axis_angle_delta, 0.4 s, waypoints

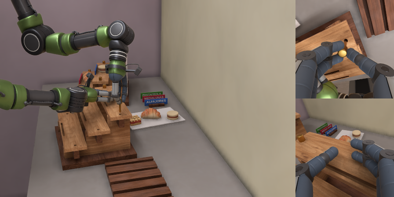R 449 93 207, 79 56 -26, 58 -82 0, 21, tips 0 -20 145, 12 18 147, -12 18 147. L 473 -70 245, 5 10 -99, -42 -90 -11, 2, tips 0 10 144, 12 -9 147, -12 -9 146. Base. Camera 308 -1334 753, 19 91 -37, 98 -21 0

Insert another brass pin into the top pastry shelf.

right position: 0.0 0.0 0.0; gripper: 2.0; thumb: 0.0 0.0 0.0; index: 0.0 0.1 0.0; middle: 0.0 0.0 0.0
left position: 0.1 0.0 -0.5; rotation: -0.82 -0.47 0.32 0.8; gripper: 0.0; thumb: 0.0 -1.8 -0.9; index: 0.0 1.9 -0.9; middle: 0.0 1.4 -0.6
base: 0.0 0.0 0.0
